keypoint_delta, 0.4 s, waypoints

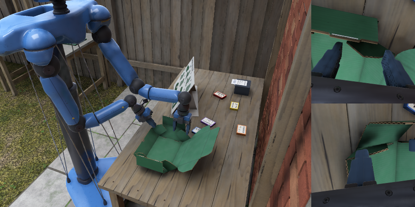R -50 974 1174, 58 82 -2, 79 -57 -22, 0. L 113 967 1107, -7 100 -6, 91 4 -40, 71. Base. Camera 1057, -2 57 82, 100 4 0

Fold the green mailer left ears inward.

R519510486527481490524476497 L474502511485504506495496503
